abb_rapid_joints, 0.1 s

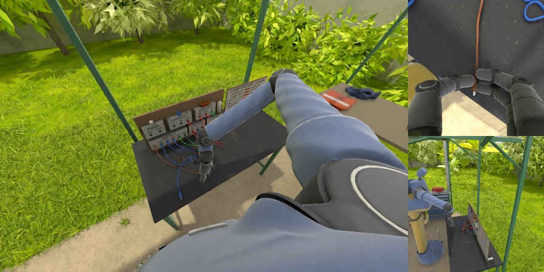R joints 81 40 -125 122 -57 -27 -149, 493 -205 44, 0 0 -100, 71 -70 0, 2, tips 0 -15 159, 15 9 160, -15 12 160. Torso joints 922. Base. Head -23 49. Camera 129 -38 914, 60 -26 -76, -40 -92 0
MoveAbsJ [81.1,40.5,-124.8,122.3,-57.3,-26.7,-149.3], vmax, fine, tool0;
g_MoveTo 2.4;
Set_thumb [0.0,-14.6,158.7];
Set_index [15.2,9.1,160.1];
Set_middle [-15.2,11.6,160.2];
Set_torso [921.7];
Set_base [0.0,0.0,0.0];
Set_head [-23.3,48.8];

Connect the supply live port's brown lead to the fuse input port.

MoveAbsJ [82.5,39.6,-122.8,122.9,-60.2,-24.8,-132.3], vmax, fine, tool0;
g_MoveTo 0.6;
Set_thumb [0.0,-7.2,155.0];
Set_index [15.2,2.7,156.5];
Set_middle [-15.2,5.1,156.6];
Set_torso [919.8];
Set_base [0.1,0.0,0.0];
